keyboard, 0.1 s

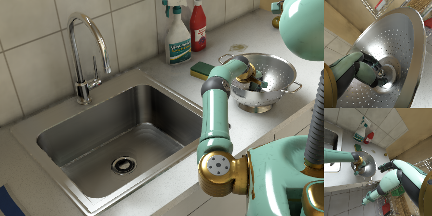R 292 480 904, 0 100 0, 8 0 100, 81, tips 13 -10 103, 18 89 104, 3 90 105. L 264 782 1110, 7 100 6, -51 9 -86, 32, tips 13 -17 104, 18 -61 105, 3 -62 105. Camera 999, -3 60 80, 100 5 0

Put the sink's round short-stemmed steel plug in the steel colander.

L> r5 s1 z7 thumb 0 2 0 index 0 -3 0 middle 0 -2 0
